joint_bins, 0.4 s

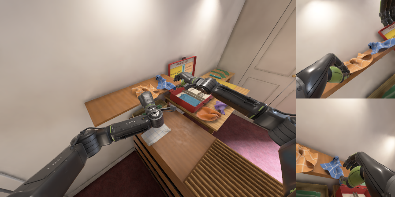R joints 77 52 -74 86 48 -23 41, 692 -229 1117, 57 28 -78, 76 18 62, 29, tips 15 25 124, 21 69 125, 4 69 126, -13 70 122, -27 72 109. L joints 59 5 -75 89 -25 -93 86, 610 -23 1052, 72 11 -69, -65 -24 -72, 0, tips 13 -41 125, 19 -50 125, 5 -50 126, -13 -47 122, -27 -49 109. Torso joints 468. Base. Head -3 38. Camera 111 -7 1450, 79 -4 -62, -5 -100 0

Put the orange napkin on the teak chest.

128 128 128 128 128 128 128 77 128 128 128 128 128 128 128 128 128 128 128 128 128 128 128 123 142 132 153 131 119 121 0 128 128 128 128 128 128 128 128 128 128 128 128 128 128 128 128 128 128 128 128 128
